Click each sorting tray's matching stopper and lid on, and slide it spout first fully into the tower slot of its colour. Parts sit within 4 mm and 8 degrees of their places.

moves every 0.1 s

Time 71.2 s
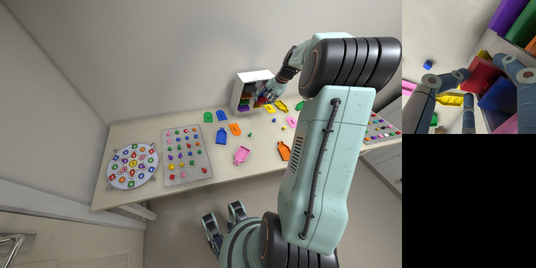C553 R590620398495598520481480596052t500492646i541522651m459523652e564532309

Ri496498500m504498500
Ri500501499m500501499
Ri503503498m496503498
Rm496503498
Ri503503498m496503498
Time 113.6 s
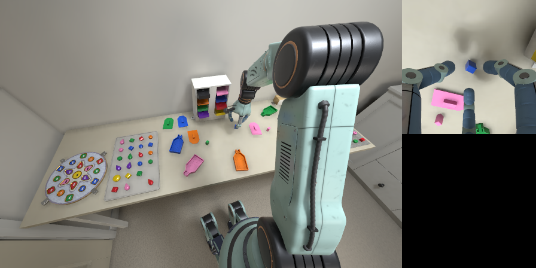C553 R551638376499600500515500599047t500469647i527516647m473516647e546527305

hold
hold
hold
R500504499t500512500i489493500m510494500
R500508499
R500512500t500512500i489493500m511494500
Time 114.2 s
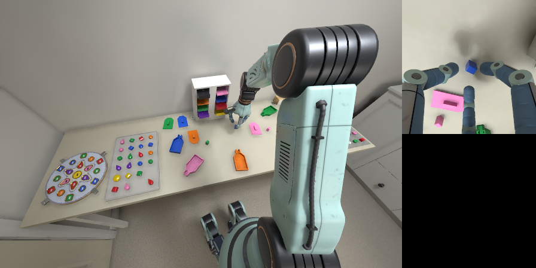C553 R552640376500600500516500599031t500478647i520512647m479512647e547527306

R501515500m507496500
R501513500t500505500i495497499m505497500
R500509500t500501499i498499499m501499499
Rt500504498i494497497m505497497
R500501500499500500500t500501500i499500500m501499500
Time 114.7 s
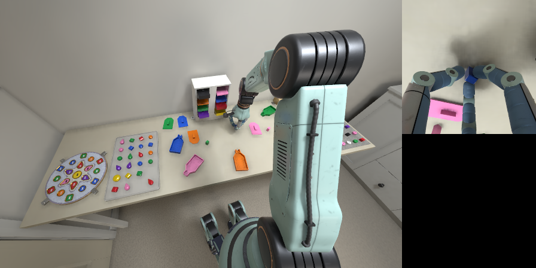C553 R552646376500600500516500599015t500485646i513507646m486508646e547530308

R500500500t500503499i496498498m505497498
Rt500505498i492496496m508496496
Rt500507496i489494494m511494494
Rt500506497
Rt500505498i490496495
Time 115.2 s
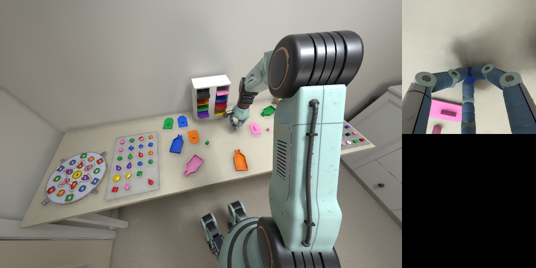C553 R552646376500600499516501599010t500489644i512505645m488506645e547530308

hold
R500499500
R500494500m510496496
R500487500
R497476499500498500500
